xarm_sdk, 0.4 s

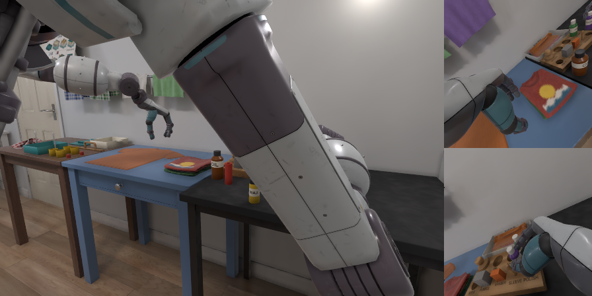R 807 -88 894, 12 87 -48, 99 -14 -1, 20, tips 21 35 153, 30 77 155, 6 75 154. L 633 433 956, 0 0 -100, -99 15 0, 60, tips 22 -18 153, 30 -98 154, 6 -98 154. Base. Camera -110 -418 1120, 81 55 -21, 56 -83 -1
right.set_servo_cartesian([806.7, -87.6, 893.6, -179.2, -61.4, 81.3])
right.set_gripper_position(146)
right.move_thumb(20.8, 35.0, 153.1)
right.move_index(29.6, 76.9, 154.7)
right.move_middle(5.6, 74.9, 153.9)
left.set_servo_cartesian([633.5, 432.7, 955.7, 179.8, -0.2, -98.7])
left.set_gripper_position(428)
left.move_thumb(21.6, -17.8, 153.2)
left.move_index(29.5, -98.0, 154.2)
left.move_middle(5.6, -98.5, 154.4)
base.move(0.0, 0.0, 0.0)

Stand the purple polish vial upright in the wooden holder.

right.set_servo_cartesian([807.5, -86.4, 866.9, -179.5, -61.2, 81.3])
right.set_gripper_position(43)
right.move_thumb(23.3, 52.4, 148.5)
right.move_index(29.2, 64.2, 150.8)
right.move_middle(6.0, 70.5, 152.2)
left.set_servo_cartesian([633.0, 432.6, 956.1, 179.8, -0.2, -98.7])
left.set_gripper_position(432)
left.move_thumb(21.6, -17.6, 153.2)
left.move_index(29.5, -98.7, 154.1)
left.move_middle(5.6, -98.2, 154.4)
